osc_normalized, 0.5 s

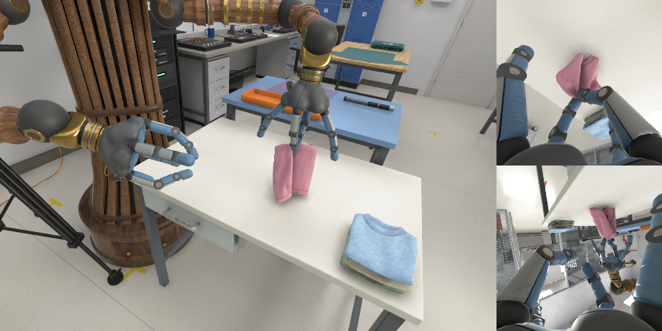R 707 181 897, 24 90 -36, -51 44 74, 21, tips 0 -20 178, 146 0 157, 0 21 179, -146 0 157. L 649 504 869, 9 -10 -99, -62 77 -13, 0, tips 0 8 177, 115 0 177, -5 -12 178, -115 0 177. Base. Camera 1195 116 1231, -75 33 -57, 36 93 6

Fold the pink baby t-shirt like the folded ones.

[0.000, 0.000, 0.000, 0.000, 0.000, 0.000, 0.78, 0.000, 0.000, 0.000, 0.000, 0.000, 0.000, 0.000, 0.000, 0.000, 0.000, 0.000, 0.000, 0.038, -0.042, -0.065, 0.108, 0.082, -0.002, 1.00, 0.000, 0.000, 0.000, 0.000, 0.000, 0.000, 0.000, 0.000, 0.000, 0.000, 0.000, 0.000, 0.000, 0.000, 0.000]
